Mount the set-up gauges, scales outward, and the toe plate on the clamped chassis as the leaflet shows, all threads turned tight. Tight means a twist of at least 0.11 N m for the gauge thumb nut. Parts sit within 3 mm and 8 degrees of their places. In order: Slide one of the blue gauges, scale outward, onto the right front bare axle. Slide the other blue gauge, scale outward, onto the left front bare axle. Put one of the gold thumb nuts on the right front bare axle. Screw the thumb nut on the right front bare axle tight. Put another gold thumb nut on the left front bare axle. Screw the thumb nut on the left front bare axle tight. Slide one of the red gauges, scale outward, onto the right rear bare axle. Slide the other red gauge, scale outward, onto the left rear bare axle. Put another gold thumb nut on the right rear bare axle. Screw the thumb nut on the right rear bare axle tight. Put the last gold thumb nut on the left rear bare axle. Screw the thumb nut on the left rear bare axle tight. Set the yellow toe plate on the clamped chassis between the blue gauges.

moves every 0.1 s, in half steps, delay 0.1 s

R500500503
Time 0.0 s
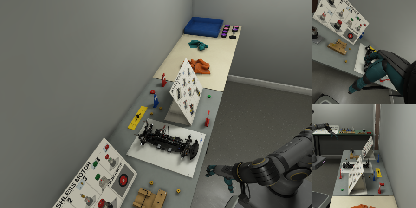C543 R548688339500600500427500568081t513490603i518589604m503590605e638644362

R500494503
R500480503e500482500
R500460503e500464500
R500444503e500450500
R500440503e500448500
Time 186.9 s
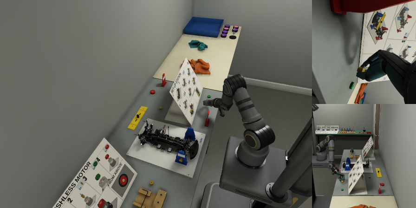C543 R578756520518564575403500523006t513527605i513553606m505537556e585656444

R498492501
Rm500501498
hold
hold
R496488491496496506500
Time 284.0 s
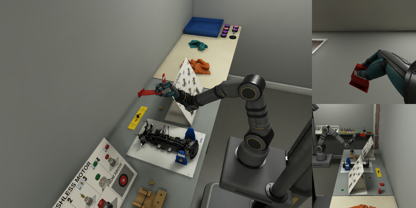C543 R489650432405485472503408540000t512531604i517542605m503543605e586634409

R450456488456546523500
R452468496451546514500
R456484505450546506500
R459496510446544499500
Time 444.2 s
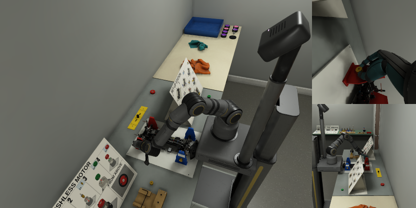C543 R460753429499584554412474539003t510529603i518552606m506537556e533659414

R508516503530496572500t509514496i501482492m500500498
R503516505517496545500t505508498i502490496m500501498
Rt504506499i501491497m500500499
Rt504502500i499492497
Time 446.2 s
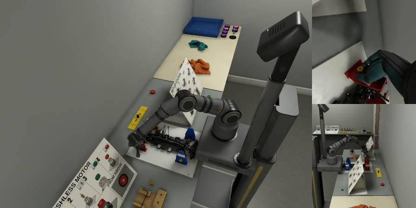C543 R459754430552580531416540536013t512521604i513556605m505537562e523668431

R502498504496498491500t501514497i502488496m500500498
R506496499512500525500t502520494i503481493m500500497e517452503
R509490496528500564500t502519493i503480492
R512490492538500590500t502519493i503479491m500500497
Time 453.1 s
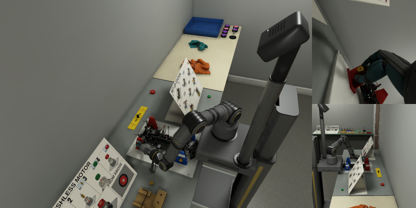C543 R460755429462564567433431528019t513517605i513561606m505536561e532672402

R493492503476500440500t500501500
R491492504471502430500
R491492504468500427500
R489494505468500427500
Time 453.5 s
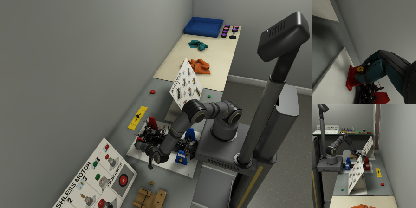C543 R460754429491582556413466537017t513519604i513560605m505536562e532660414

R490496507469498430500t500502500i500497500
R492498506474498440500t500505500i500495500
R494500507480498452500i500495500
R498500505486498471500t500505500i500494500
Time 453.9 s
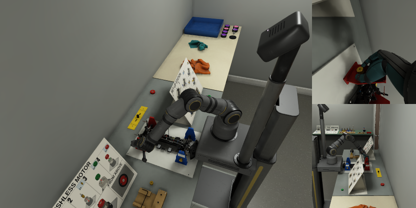C543 R459754429523588542408505539014t513521604i513557606m505536562e529659424

Rt500504500i500494500
R501500502498500496500t500504500i500494500
Rt500504499i500494498
Rt501512496i502486495m500500498
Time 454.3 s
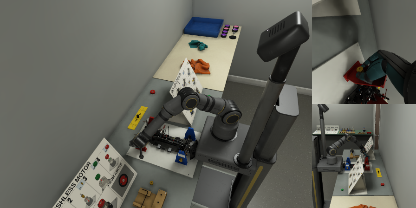C543 R459754430533587537409519537008t513525605i513553606m505536562e527661428

Rt502520492i504479490m500500497
Rt502522491i504478490
R503498501501500502500t502522491i504477490m500500497
R502498499506500513500m500500497
R504496498511500528500
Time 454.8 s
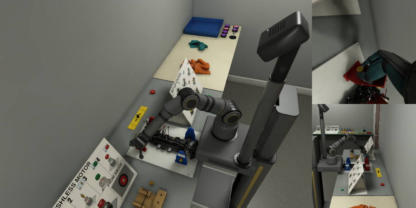C543 R459754430533586538409518538005t513527604i514552605m505536559e528661427

R507496497520500546500m500500497
R509498496525500561500
R509500496529500570500
R510502498531500574500t505521493m500500498
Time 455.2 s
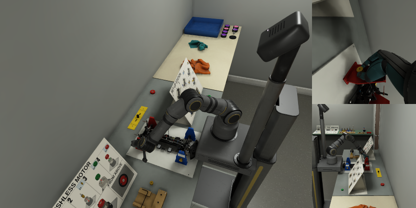C543 R460754429513588547408493539005t511527604i513552606m505537556e531658421

R510506498531500574500e510550413
R509510500529498570500
R507514501524498560500m500501499
R504512503520498546500
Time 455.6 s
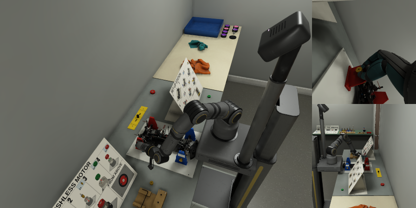C543 R461753429476575562422448533003t510529604i513551605m505537554e533664406

R500512504513498527500
R496510506506500513500t508516494i504479491
Rt508510497i503485494
Rt508504499i502490497m500500501
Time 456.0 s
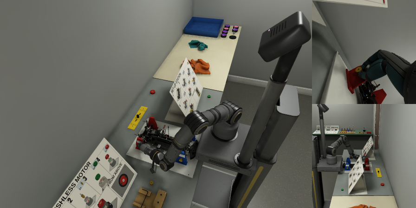C543 R461753428460562567434429527001t509530603i513550605m505538553e533672400

Rt507501500i501493498m500500503
Rt505502500i500494498m500500502
Rt501501500i500498499m500500499
Rt500501500i501500500
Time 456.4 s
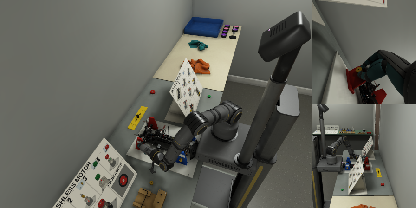C543 R461754428460562568435429527004t510528604i513552606m506537555e533673400

Rt501500500i501500500
R497506508t501499500i500501500
Rt501499500
Rt501495500i500504499m500500501
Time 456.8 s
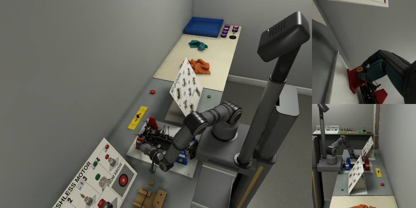C543 R460755429460562568435429527007t509526604i513555606m506537553e533673400

Rt503492500i500506499m500499504
Rt503491500m500500505
Rt503495500i500503500m500500505
R499498503499500498500t501499501m500500505
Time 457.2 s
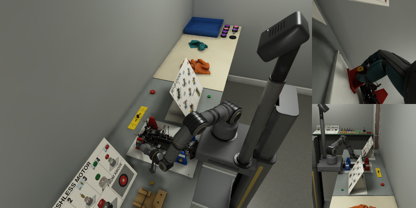C543 R460755429461562568435429527018t512518604i513560605m506537558e533673400

R499496503493500486500
R496494502488500470500i500499500
R493492503479502450500t500501500m500500501
R490492502474502435500
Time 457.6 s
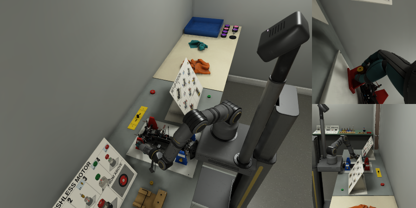C543 R460754429466567566429435529018t513518605i513560605m506537562e533670402

R488490503468500422500
R489492505463500413500
R488494508459500404500
R488498508456498399500t500503500i500499500
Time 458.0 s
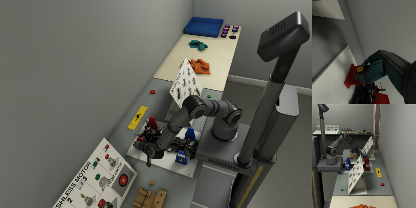C543 R460754429501585552410478538017t513519605i513559605m506537562e532659415

R488500508456498402500t500505500i500497500
R491504509458498411500
R494504507467498431500t500505500i500496500
R498504505479498455500t500504500
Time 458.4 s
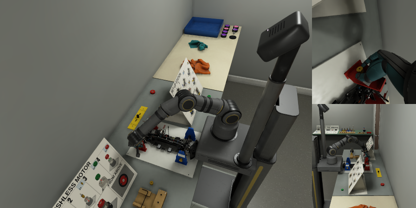C543 R459754429551580530416540536012t513523605i513557605m506537562e523668431

R504500503496500491500i500496500
R506496499512500525500t500502500i500496500e520450504
R510492498528500564500t500505499i500496499
R513492494538500590500t501513496i502488496m500500498
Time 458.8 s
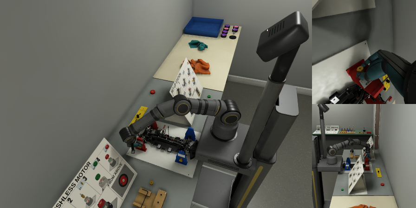C543 R459754430558577528419548534007t513526605i513555606m506537562e523669433

R515494490543500606500t502521491i503481492m500500497
R515498490545498609500t503522491i503481492
R514504493543498606500t504522491i503480492m500500497
R512508497541498600500t505520492
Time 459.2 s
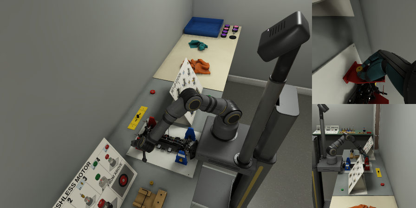C543 R460753429505586551409482539003t511529603i513552604m506537559e532659416

R509514500535498588500m500500497
R505518502530498572500t506513496i502487496
R500516504520498546500t506507499i501492498m500500497
Rt504500501i500498499m500500499
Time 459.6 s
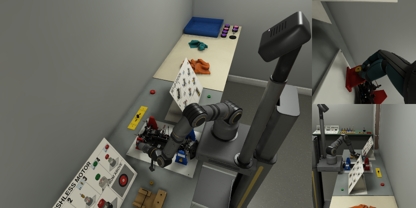C543 R461753428467568565428437530000t510533602i514550604m506537556e532668405

Rm500500501
R494508510m500500502
Rt504503499m500500502
R495506509499500498500i500497499
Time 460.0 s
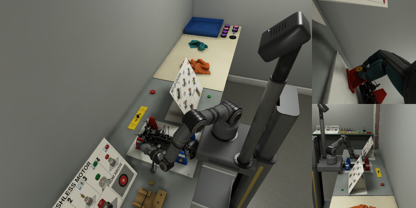C543 R461754428460562568435429527002t509530603i513553605m506537557e531672403

R493504508493500486500t501501500i500499500m500500499
R490500507488502470500t500499500i500501500
R488498508480502449500i500501500
R486496509474502435500t500498500i500502500
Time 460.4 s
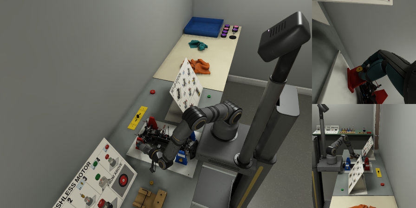C543 R461754428468569565427438530004t508529603i513555605m506537556e532669405

R486494509467502421500t500498500i500502500
R486494509462500412500t501494501i500504500m500500501
R486494509458500403500t503492501m500500504
R485496510456500397500t504496501i500499500m499500506
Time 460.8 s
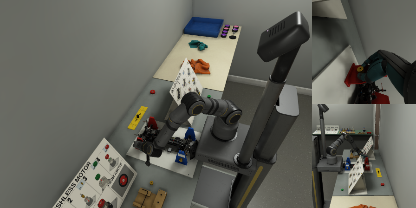C543 R460754429507587549409485539010t510525603i513558605m506537556e531659417

R486500509456498402500i500497501
R489504510458498411500
R494504507467498431500i500496500
R498502505479500455500t500502500
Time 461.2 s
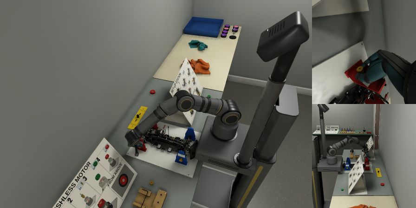C543 R459754430556578529418546534013t513521604i513556606m505537562e523668433

R503500501496500491500t500510498i501490497m500500499
R506496499510500526500t501517495i502483494m500500497
R509492496527500562500t502521492i504478491
R513490494538500588500t502518493m500500497e560386440
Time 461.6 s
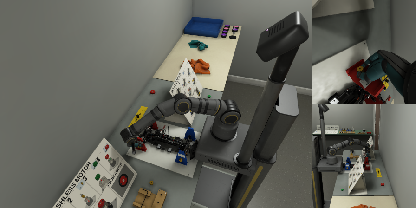C543 R459754430553579530417543535005t513527603i514553605m505537559e523669433

R514494491543500606500t503518493m500500497
R515500490545498614500i499479491
R515506490543498610500m500500497
R513510494539496601500t506516495
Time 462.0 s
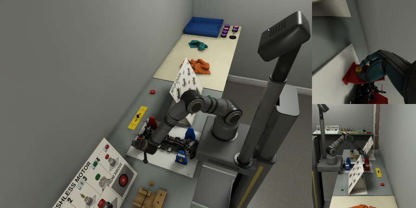C543 R460753429499584554411474538002t510530602i519552605m505537556e532659415

R510512498533496588500
R508516503527496571500t509515495i498479490m501501498
R504514509520496546500t506511496i497486493
hold
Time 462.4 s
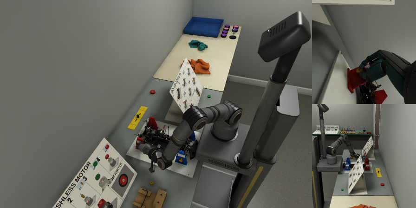C543 R460754427464566566431434529000t505533601i516549604m505537554e532669404

R501506515503500507500t509512496i501483492
R501504515
hold
Rt510511497i502484493
Rt510505499i501490495m499500502
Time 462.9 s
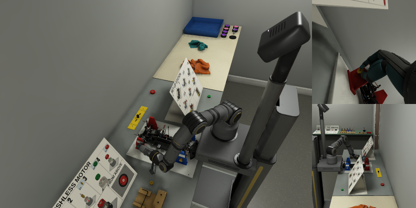C543 R460754427460562567434429526000t504533601i515549604m506538553e532673401

Rt508493502i499502499m499499506
Rt507485504i497510501m500499507
Rt507484504i497513502m500500505
Rt506487502i497513502m500500504
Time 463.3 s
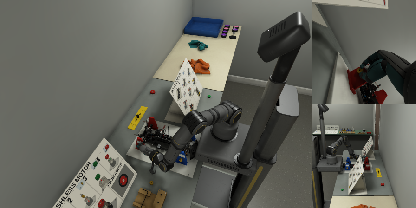C543 R460754428460562567434429526005t509527602i516551604m505537558e532673401

Rt502495500i498505500
Ri499500500
Rt499501500
hold
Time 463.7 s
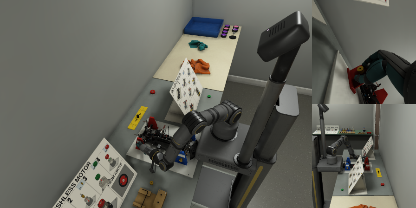C543 R460755429461562568435429527021t513516604i512562606m505537562e532673402

hold
R498496501491500482500t500502500i501496499
R494492501484500461500t500508499i501490498m500500499
R490488502474502437500t500502500i500496500m500500501
R488490503467502421500t501508498i501492498m500500499
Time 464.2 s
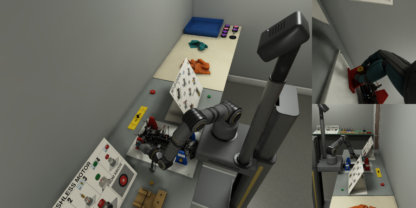C543 R460754429467568565428437530015t513519604i513558605m505536562e532669404

R489492505462500412500t500498501i500504501m500500501
R487494506460498411500t500500501i500500501
R490496507465498421500t499502501i499503501
R490498507470498437500t500505500
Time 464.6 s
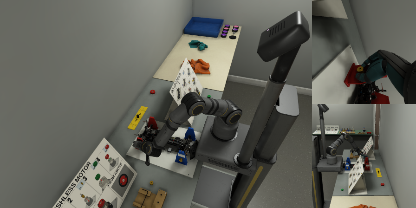C543 R460754429514588546408494539012t513522605i513556605m505536563e530659423

R496500506481498460500t500506500
Rt500501500i500499500
Rt501506498i501493498m500500499
Rt501514495i502486496m500500497
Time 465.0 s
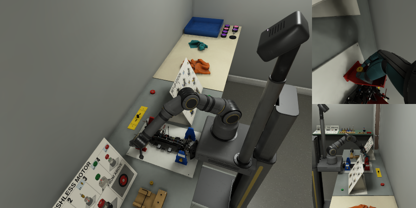C543 R459754429533587537409519538009t513525605i513556605m505536563e527661428

Rt502521492i503480493
R501500502501500502500t502521492i503480493m500500497
R503500501506500513500m500500497
R504498500513500527500t502521491
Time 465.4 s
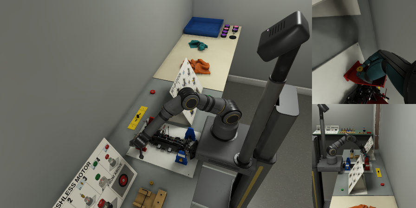C543 R459754429533587537409519538005t513527604i513552605m505536560e527661428

R507498497520500546500t502522491m500500497
R507500497526500559500i503481492
R510502498528500569500
R510504498531500574500t504520492m500500498
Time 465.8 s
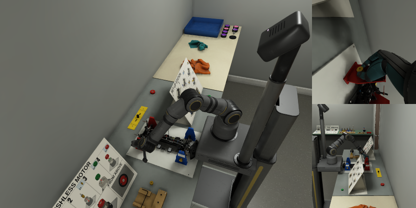C543 R460754429508587548408487538004t511528604i513553605m505537556e532658417

R509508500531500574500
R507510501529498570500e503568421
R505512502525498561500t506515495i503485494m500501498
R502512504520498548500t506510497i502489496m500501499
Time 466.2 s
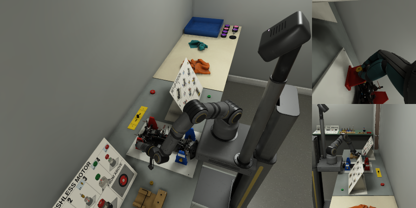C543 R461754428472573563424444532002t510530603i513552605m506537554e533667404

R500510504512498530500
R496508506506500513500t506506499i501493498m500500501
Rt506501500i501497499m500500503
hold
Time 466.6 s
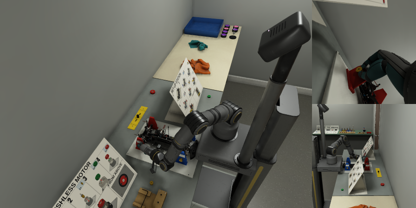C543 R461754428460562567435429527002t510530603i513552605m506537554e533672400

Ri500496499m500499503
Rt504502500i500496499m500500501
Rt501501500i500499500
Rt499500500i501500500m500500499
Rt500499500i500501500m500500499
